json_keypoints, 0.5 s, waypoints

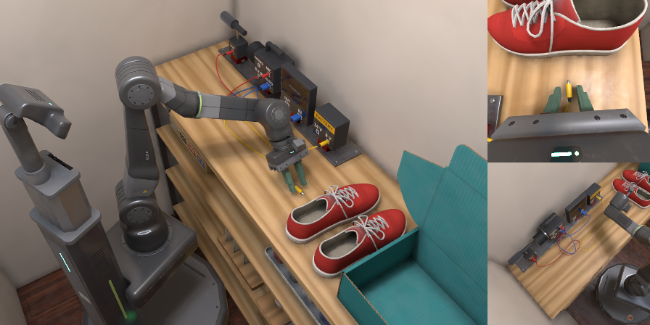R 325 -401 25, -14 -48 -86, -96 28 0, 30. Camera -485 -848 1110, 54 42 -73, 59 -81 -3
{"arm": {"points": [342.5, -343.4, 128.6, 349.2, -408.3, 24.8, 301.3, -394.2, 24.9]}}

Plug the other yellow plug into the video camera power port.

{"arm": {"points": [342.1, -344.0, 118.1, 349.0, -408.6, 14.2, 301.1, -394.3, 14.1]}}
